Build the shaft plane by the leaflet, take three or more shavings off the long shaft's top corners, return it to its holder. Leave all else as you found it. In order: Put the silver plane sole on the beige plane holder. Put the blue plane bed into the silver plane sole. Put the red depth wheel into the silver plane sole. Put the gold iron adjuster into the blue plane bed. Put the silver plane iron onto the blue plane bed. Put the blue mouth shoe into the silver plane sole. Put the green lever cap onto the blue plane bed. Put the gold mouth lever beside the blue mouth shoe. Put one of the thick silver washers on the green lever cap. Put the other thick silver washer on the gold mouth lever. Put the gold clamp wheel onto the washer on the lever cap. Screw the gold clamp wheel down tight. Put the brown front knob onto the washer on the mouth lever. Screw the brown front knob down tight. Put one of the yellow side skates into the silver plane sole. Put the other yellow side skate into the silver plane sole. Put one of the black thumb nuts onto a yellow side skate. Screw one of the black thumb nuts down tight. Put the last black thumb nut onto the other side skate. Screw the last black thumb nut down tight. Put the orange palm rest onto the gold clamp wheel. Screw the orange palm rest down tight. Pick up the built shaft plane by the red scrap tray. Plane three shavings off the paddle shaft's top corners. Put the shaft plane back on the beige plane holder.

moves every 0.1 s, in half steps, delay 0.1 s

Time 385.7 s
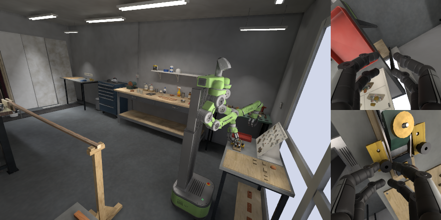C518 R689679577513596477562474426019t519483647i518518647m482509644r482492644e617624547 L772658644500600500589500546026t518521646i518479647m482479647r482521647e701622634

R494502510523588487500
R495502512524602486500m500499500r500501500
R498502513526604485500
R499500514526606485500
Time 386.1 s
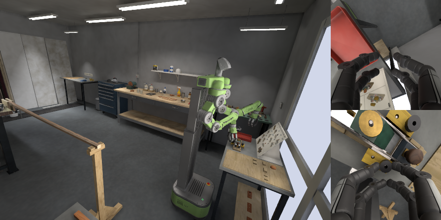C518 R688680580510599486498486401018t519483647i518517646m482508643r482494643e617628547 L772658644500600500589500546026t518521646i518479647m482479647r482521647e701622634

R502500512526606485500
R506500510528606484500
R508498509528606484500
R508496507526606485500i500491498
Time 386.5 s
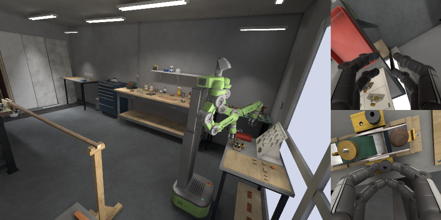C518 R689680583514599497427509433017t519482647i518516646m482508644r482494644e616634546 L772658644500600500589500546026t518521646i518479647m482479647r482521647e701622634

R512496505526606485500
R513498502525608483500
R511496499525608483500
R511496496528606484500
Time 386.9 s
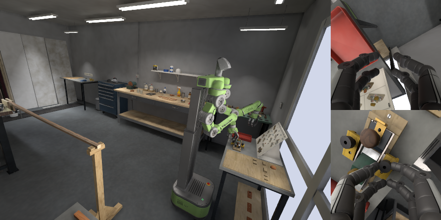C518 R692679584525597500404525509018t519482647i518516646m482508644r482494644e614640545 L772658644500600500589500546026t518521646i518479647m482479647r482521647e701622634

R509496492528606484500
R507496489525608483500
R506496487525606483500
R504498486526604485500
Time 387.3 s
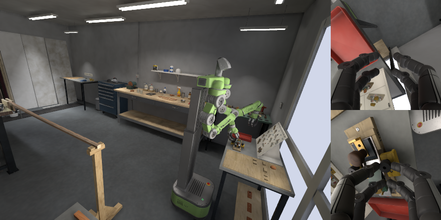C518 R695678582534594495445525579018t519482647i518516646m482508644r482494644e613643544 L772658644500600500589500546026t518521646i518479647m482479647r482521647e701622634

R501498486524596486500
R498500488518580487500
R498500492509546492500
R498500497503516498500
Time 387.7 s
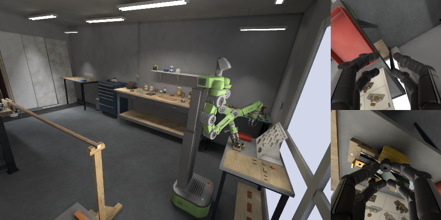C518 R696678579537592486507513599018t519483647i518517647m482508644r482494644e613645545 L772658644500600500589500546026t518521646i518479647m482479647r482521647e701622634

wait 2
Rt500505499i500495499
Rt500499500i500499500m500499500r500501500
Ri500501500m500501500r500499500
Rt500498500i500502500m500502500r500498500
R497500499t500498500i500502500m500503500r500497500
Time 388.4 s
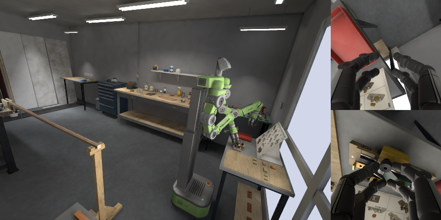C518 R696678579537592485510512599021t519482647i518519647m482509644r482493644e614645545 L772658644500600500589500546026t518521646i518479647m482479647r482521647e701622634

Rt500497500i500503500m500504500r500496500
Ri500503499m500508501r500490501
Ri500502499m500508502r500489502
Rm500508502r500490502
